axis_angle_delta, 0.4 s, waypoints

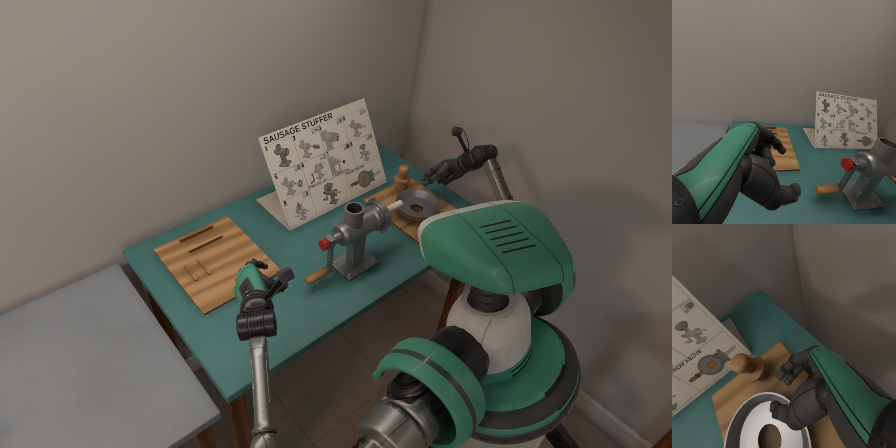R 555 -538 83, 43 63 -64, 49 -77 -42, 30, tips 15 24 124, 24 69 125, 6 69 125, -10 40 66, -22 39 60. L 514 178 223, 15 -77 -62, -98 -3 -20, 31, tips 15 -15 124, 15 -78 125, 6 -44 74, -10 -40 66, -21 -39 59. Base. Camera -71 677 1070, 47 -57 -67, -75 -67 4

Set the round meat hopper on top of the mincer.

right position: 0.8 2.0 -3.8; rotation: 0.25 0.19 -0.95 1.2; gripper: 3.0; thumb: 0.0 0.1 0.0; index: 0.0 0.0 0.1; middle: 0.0 0.0 0.0; ring: 0.0 -0.1 0.0; little: 0.0 0.0 0.0
left position: 0.0 0.0 0.0; gripper: 3.1; thumb: 0.0 0.0 0.0; index: 0.0 0.0 0.0; middle: 0.0 0.0 0.0; ring: 0.0 0.0 -0.1; little: 0.0 0.0 0.0
base: 0.0 0.0 0.0
